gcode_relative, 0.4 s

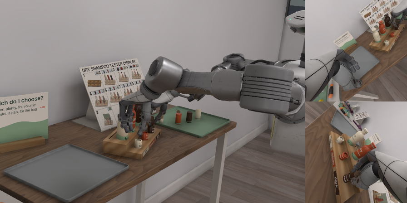R 644 -61 917, 27 -9 -96, 60 80 9, 11, tips 16 37 134, 26 65 136, 7 62 135, -11 46 60. L 500 398 1053, 0 0 -100, -97 25 0, 30, tips 15 -28 134, 26 -74 136, 7 -74 135, -11 -43 71. Base. Camera -22 1462 1497, 39 -88 -28, -90 -42 7

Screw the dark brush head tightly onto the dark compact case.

T1 G91 G1 X0.6 Y0.2 Z0.8 A-0.1 B-0.2 C-5.9 S0.0
T2 G91 G1 X0.0 Y0.1 Z-0.4 A0.0 B0.0 C0.0 S30.2
